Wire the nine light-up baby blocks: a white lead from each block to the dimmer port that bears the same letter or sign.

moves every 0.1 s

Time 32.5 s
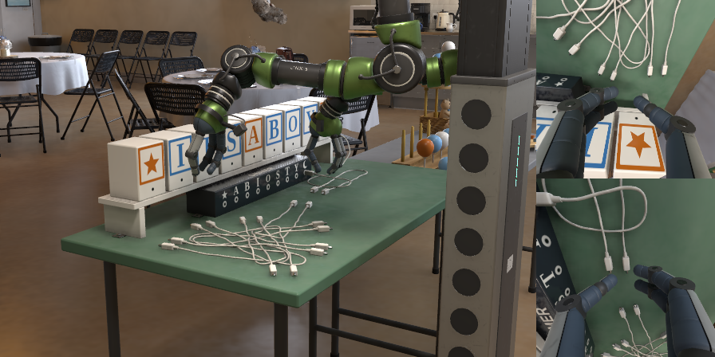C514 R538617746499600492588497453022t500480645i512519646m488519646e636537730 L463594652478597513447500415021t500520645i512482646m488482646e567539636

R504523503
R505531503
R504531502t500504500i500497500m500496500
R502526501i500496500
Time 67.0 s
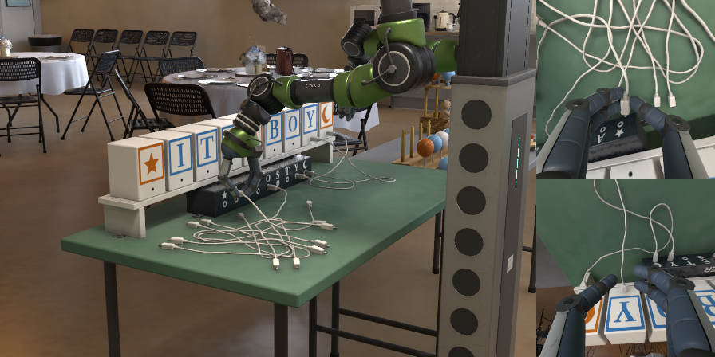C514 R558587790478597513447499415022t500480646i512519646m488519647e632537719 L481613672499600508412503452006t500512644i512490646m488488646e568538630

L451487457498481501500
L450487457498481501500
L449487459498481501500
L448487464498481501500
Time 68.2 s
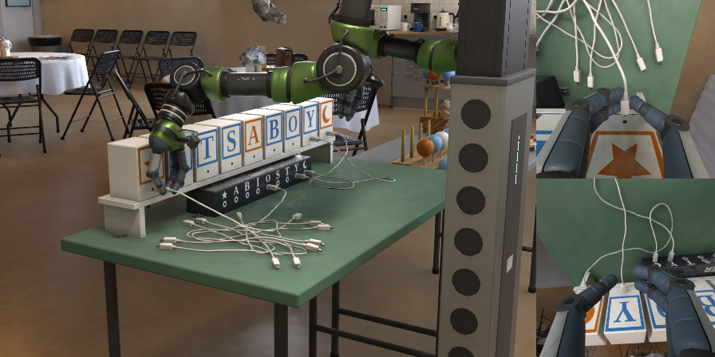C514 R558587790478597513447499415022t500480646i512519646m488519647e632537719 L443606653496600503439500421006t500512644i512490646m488488646e539539644

hold
R500500500 L500500500
L498500501
L497500502
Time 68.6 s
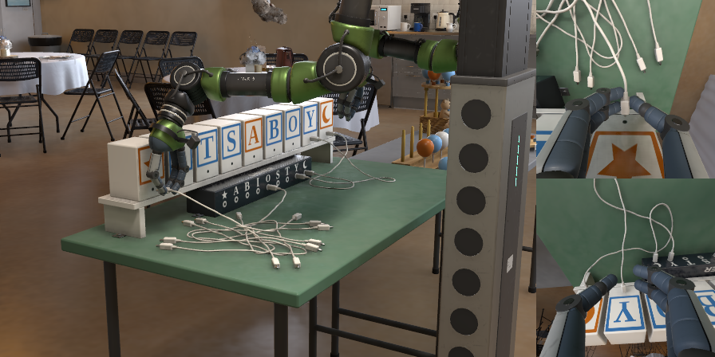C514 R558587790478597513447499415022t500480646i512519646m488519647e632537719 L443606653496600503439500421006t500512644i512490646m488488646e539539644

L496499502
L496499503
L495499504
L495499504
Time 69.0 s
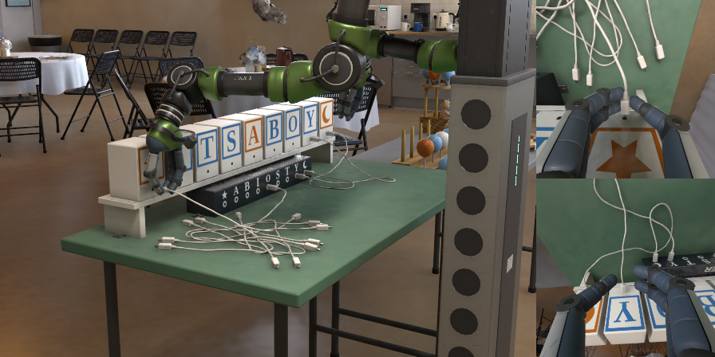C514 R558587790478597513447499415022t500480646i512519646m488519647e632537719 L441606654496600503439500421006t500512644i512490646m488488646e537539644

L495499504
L495499504
L494498505
L492499505
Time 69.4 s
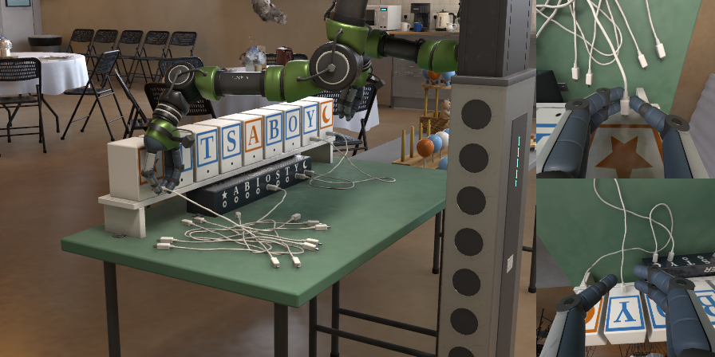C514 R558587790478597513447499415022t500480646i512519646m488519647e632537719 L440606655496600503439500421006t500512644i512490646m488488646e535538645

L491499506
L490499507
L489499508
L487499509
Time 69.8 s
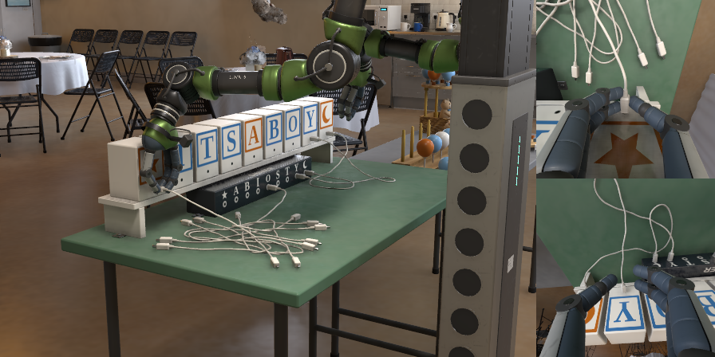C514 R558586790478597513447499415022t500480646i512519646m488519647e632537719 L439606656497600502439500421006t500512644i512489646m488488646e533538646

L487498508
L487497508
L500500500500500500500
L500500500
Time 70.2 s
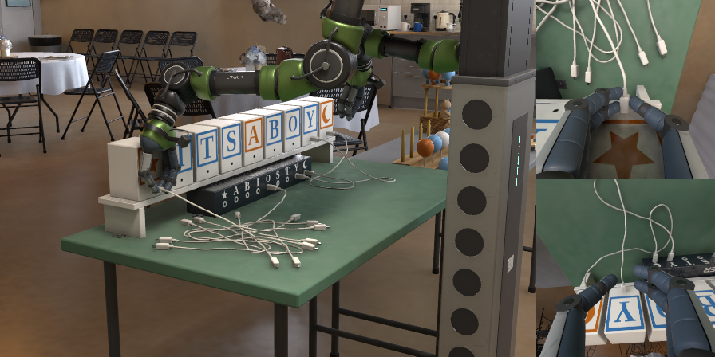C514 R558586790478597513447499415022t500480646i512519646m488519647e632537719 L438606656497600502439500421006t500511644i512489646m488488646e532538646

hold
hold
hold
hold
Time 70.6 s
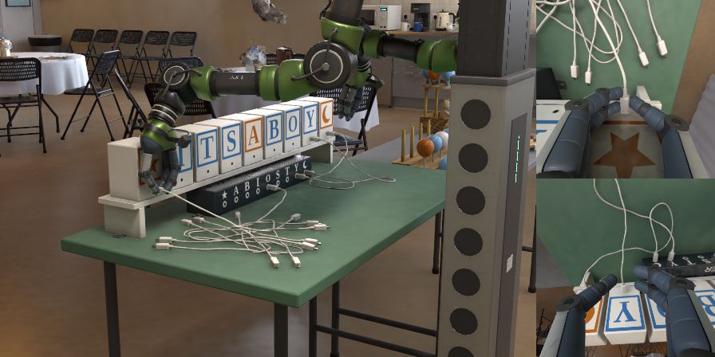C514 R558587790478597513447499415022t500480646i512519646m488519647e632537719 L438606656498600502439500421006t500512644i512489646m488488646e533538646

L499499501
L500500500
hold
hold
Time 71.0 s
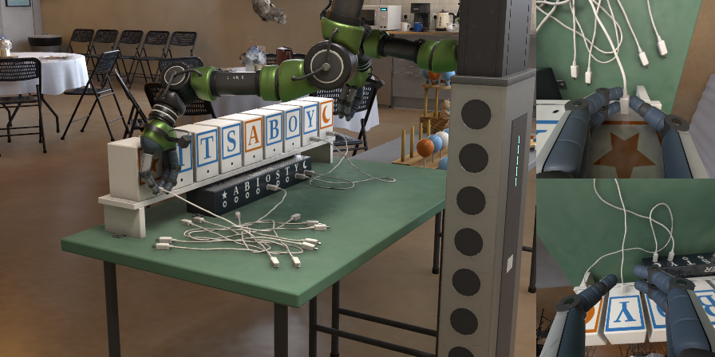C514 R558587790478597513447499415022t500480646i512519646m488519647e632537719 L438606656498600502439500421006t500511644i512489646m488488646e533538646

hold
L501499500
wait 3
Lm500513495
Lt500490496i500509496m500509497
L501499499t500499499i500501499m500501499
Lt500507501i500494500m500495500
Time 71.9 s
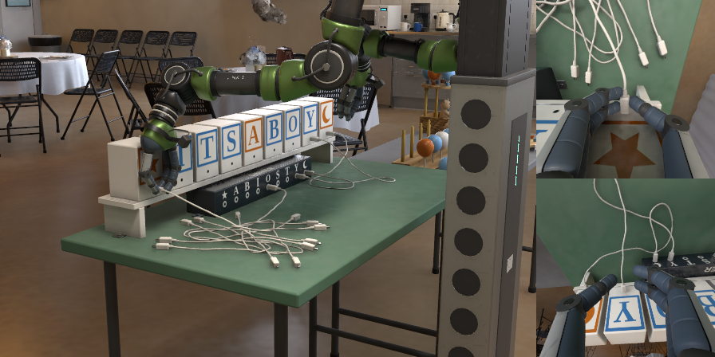C514 R558587790478597513447499415022t500480646i512519646m488519647e632537719 L438606656497600502439500421008t500513644i512488647m488487646e533538646

Lt500508501i500493500m500494500
Lt500508501i500493500m500494500
Lt500504501i500496500
Lt500501500m500499500
hold
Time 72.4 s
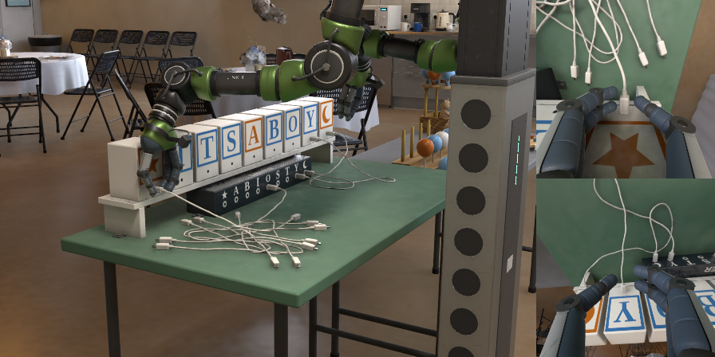C514 R558587790478597513447499415022t500480646i512519646m488519647e632537719 L438606656498600502439500421021t500520645i512481646m488481646e533538646

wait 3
L501499500
L507490500
L514479501500501500500
L528479512501509500500
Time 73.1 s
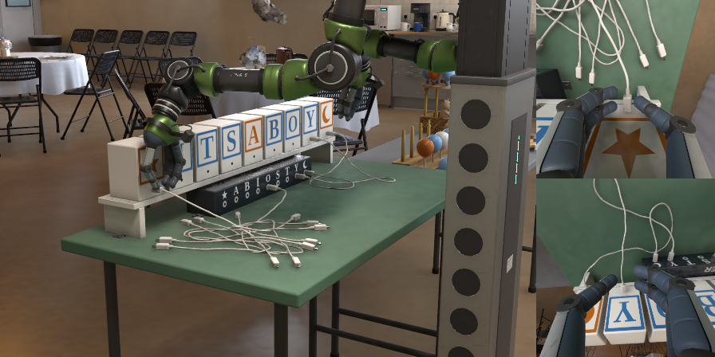C514 R557587790478597513447500415022t500480646i512519646m488519647e632537719 L441602657498600502438500421021t500520645i512481646m488482646e535538645

L541489524501518500500
L550502534502525500500
L552512538502529500500
L551519538502530500500
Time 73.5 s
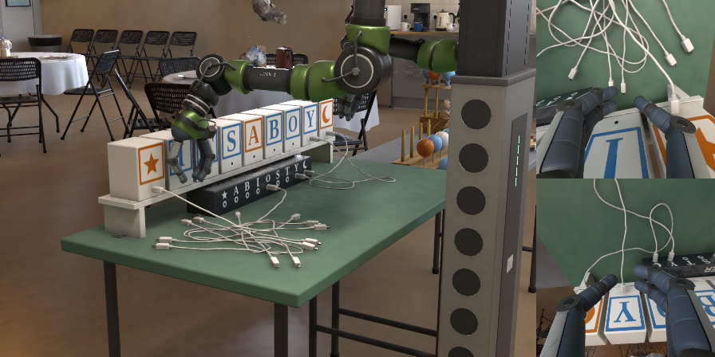C514 R558587790478597513447499415022t500480646i512519646m488519647e632537719 L457603669498600504418501443021t500520645i512481646m488482646e549540641

L549524537502530500500
L548527536503529499500
L547527535503528499500
L542524531503525499500
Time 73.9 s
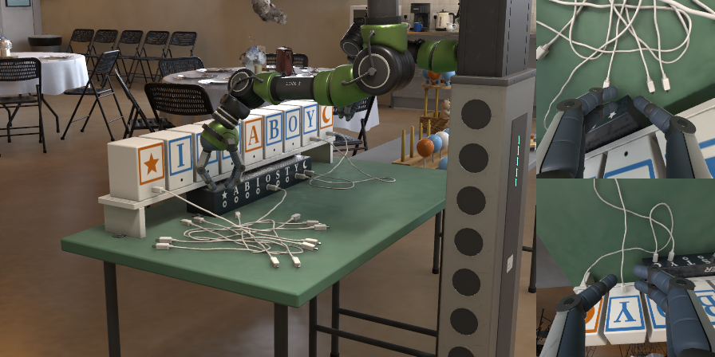C514 R558587790478597513447499415022t500480646i512519646m488519647e632537719 L473612682501600507403502475021t500520645i512481646m488482646e559540636

L535520525502521499500
L522513516502514499500
L512507508
hold
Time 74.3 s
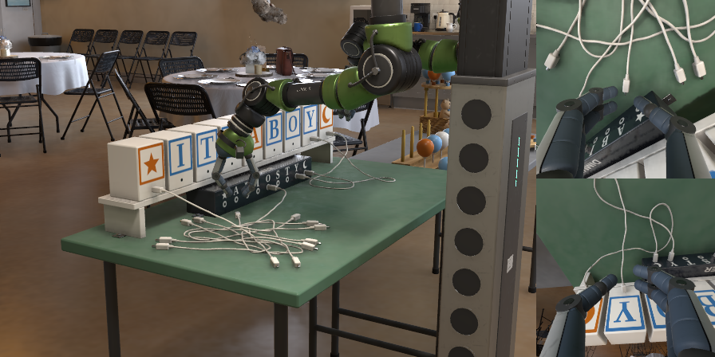C514 R558587790478597513447499415022t500480646i512519646m488519647e632537719 L480617688503600508401503490021t500520645i512481646m488482646e561539633

hold
hold
L501511497
L501523494
